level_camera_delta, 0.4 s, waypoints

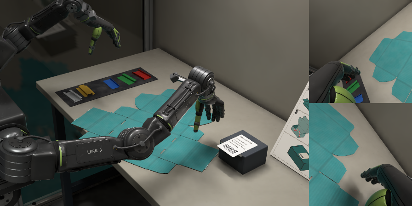R 174 847 1316, -7 99 -12, 51 14 85, 96, tips 15 -12 123, 21 106 124, 4 106 125, -13 107 122, -28 104 102. L -182 688 1580, 0 100 0, -82 0 -57, 96, tips 15 12 123, 21 -106 124, 4 -106 125, -13 -107 122, -28 -104 102. Base. Camera 960, 0 50 86, 100 -1 0

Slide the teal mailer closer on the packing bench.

R499537500t500500500i500500500r500500500l500500500 L480655476491465508500 B500500500
